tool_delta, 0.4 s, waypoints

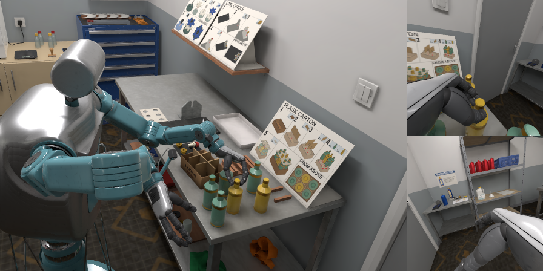R 16 651 668, 78 61 -9, -11 0 -99, 96, tips 15 -12 123, 21 106 124, 4 106 125. L 181 739 983, 12 68 -72, -99 0 -17, 20, tips 15 -27 124, 21 -62 126, 4 -62 125. Base. Camera 872, 4 49 87, 100 -8 0

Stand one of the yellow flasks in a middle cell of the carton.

L502500498500500500482t501488498i499511497m500505499 B500500500
